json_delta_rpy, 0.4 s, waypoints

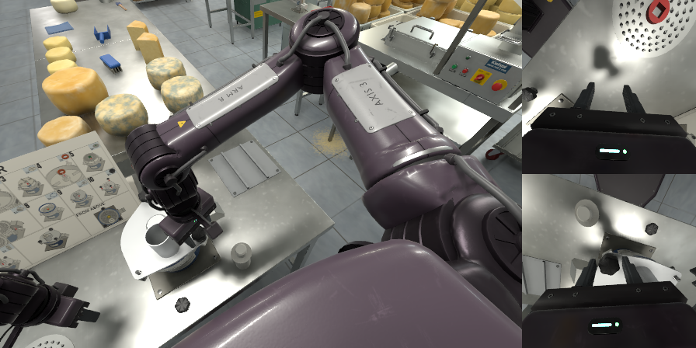R 387 -37 184, 0 0 -100, -37 93 0, 47. L 406 278 81, 0 0 -100, 69 73 0, 52. Base. Camera 119 -40 709, 51 -34 -79, -55 -84 0

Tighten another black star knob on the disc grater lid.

{"right": {"position": {"x": 0.0, "y": -0.1, "z": -0.3}, "rotation": {"roll": 0.3, "pitch": -0.2, "yaw": 47.4}}, "left": {"position": {"x": 0.1, "y": 0.0, "z": -0.2}}, "base": {"forward": 0.2, "left": 0.0, "turn_left": 0.0}}
